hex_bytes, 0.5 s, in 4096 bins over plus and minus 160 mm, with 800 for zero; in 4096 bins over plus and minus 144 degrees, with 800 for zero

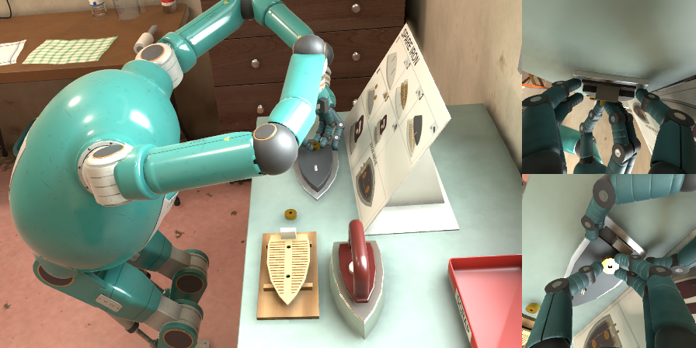R 52 786 1182, 0 100 0, 77 0 64, 15, tips 0 -17 145, 12 16 146, -12 14 146. L 55 807 1212, -13 61 -78, 99 9 -9, 76, tips 0 47 146, 12 -47 147, -12 -46 146. Base. Camera 830, -6 59 81, 100 9 0

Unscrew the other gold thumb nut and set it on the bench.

7FB7FB7FB7FE7FF72ED6880074684480088982A80088F831800800800800800800837800800800800800800800800800800800800
